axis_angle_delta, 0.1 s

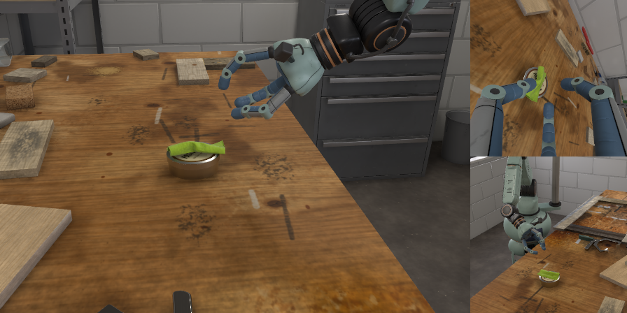R 594 -67 147, 73 43 -53, 67 -61 43, 43, tips 0 -30 146, 25 15 147, -26 15 146. Camera 148 537 401, 54 -73 -43, -80 -60 1

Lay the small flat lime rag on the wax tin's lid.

done
